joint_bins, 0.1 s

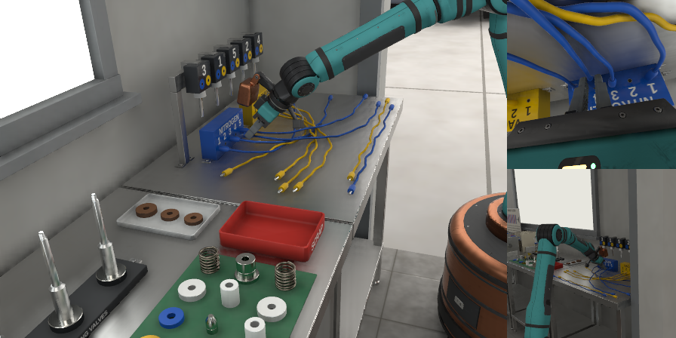R joints -38 18 96 -35 34 53, 792 487 834, 64 11 -76, -16 99 0, 13. Camera 91 1572 1349, 49 -76 -44, -85 -52 -6

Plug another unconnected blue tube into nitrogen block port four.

128 129 127 127 128 128 0
